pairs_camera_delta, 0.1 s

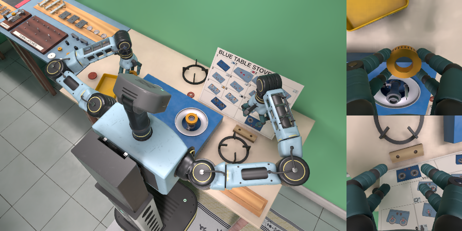R 342 6 1108, 3 53 85, -63 -65 43, 50, tips 19 -33 131, 19 33 131, -19 33 131, -19 -33 131. L -208 -205 1312, 3 52 85, 59 -70 40, 37, tips 19 26 131, 19 -27 131, -19 -28 131, -19 27 131. Base. Camera 1120, -3 -53 -85

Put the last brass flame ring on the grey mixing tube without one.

R: position x=+0 y=+0 z=+0 grip=-1 thumb thumb_x=+0 thumb_y=+0 thumb_z=+0 index index_x=+0 index_y=+0 index_z=+0 middle middle_x=+0 middle_y=+0 middle_z=+0 ring ring_x=+0 ring_y=+0 ring_z=+0 | L: position x=+42 y=+34 z=-37 rotation rx=-0.7 ry=+0.3 rz=-0.1 grip=-15 thumb thumb_x=+0 thumb_y=-10 thumb_z=-3 index index_x=+0 index_y=+15 index_z=-4 middle middle_x=+0 middle_y=+17 middle_z=-5 ring ring_x=+0 ring_y=-16 ring_z=-5 | base forward=+0 left=+0 turn_left=+0.0
